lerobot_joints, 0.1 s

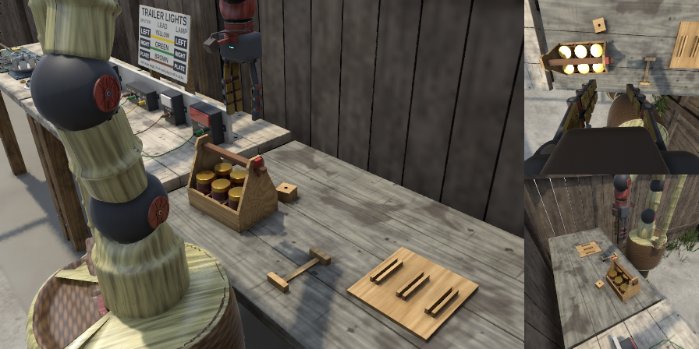R joints -44 -13 26 102 0 65 20, 345 303 361, 0 0 -100, 40 -91 0, 62. Torso joints 269. Camera 14 -703 767, 30 82 -49, 93 -37 -5
{"j1.pos": -43.7, "j2.pos": -13.2, "j3.pos": 25.8, "j4.pos": 102.3, "j5.pos": 0.1, "j6.pos": 64.8, "j7.pos": 19.8, "grip.pos": 47, "t1.pos": 269.0}

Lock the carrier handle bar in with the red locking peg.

{"j1.pos": -43.7, "j2.pos": -13.3, "j3.pos": 25.8, "j4.pos": 102.3, "j5.pos": 0.1, "j6.pos": 64.8, "j7.pos": 19.8, "grip.pos": 57, "t1.pos": 269.0}
